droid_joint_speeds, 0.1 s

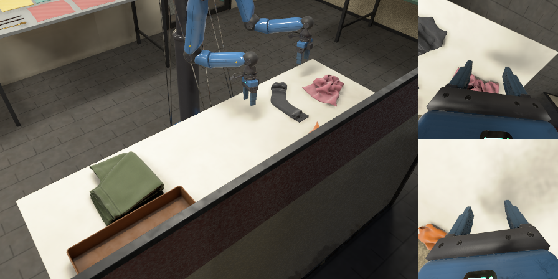R joints 3 -16 121 -9 -99 -48, 352 -263 100, 10 -15 -98, -67 72 -18, 70. L joints 2 14 90 3 -100 -23, 541 218 112, 8 -4 -100, 37 93 -1, 69. Torso joints 767. Base. Camera 699 -1733 1246, -26 67 -69, 93 36 0

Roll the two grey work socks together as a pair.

[-0.87, 0.32, -0.36, -0.20, -0.16, 1.17, 0.25, 0.00, 0.01, -0.01, 0.00, 0.00, 0.00, 0.27, 0.000, 0.000, 0.000, 0.00]
